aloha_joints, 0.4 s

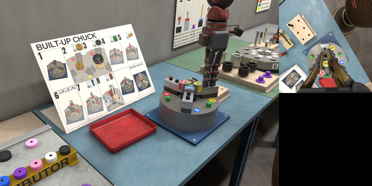R joints -22 0 37 109 0 33 -48, 434 167 151, 0 0 -100, -94 33 0, 13. Torso joints 205. Camera -93 780 507, 75 -47 -47, -53 -85 1
[-0.390, 0.001, 0.653, 1.901, -0.002, 0.585, -0.840, 0.10, 0.205]

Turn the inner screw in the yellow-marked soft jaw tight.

[-0.388, 0.013, 0.650, 1.889, -0.007, 0.588, -1.592, 0.21, 0.205]
